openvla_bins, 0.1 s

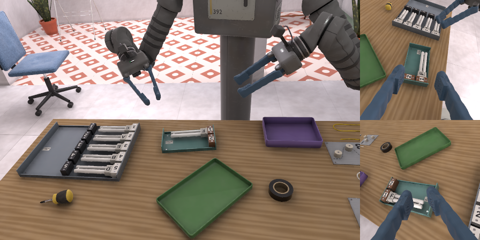R -93 -74 915, 49 84 -24, -87 46 -18, 24. L 183 -103 809, -77 50 40, -1 -64 77, 52. Camera 624, -9 -80 -59

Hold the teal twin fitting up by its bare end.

131 138 125 141 134 133 49 118 128 133 125 134 122 107
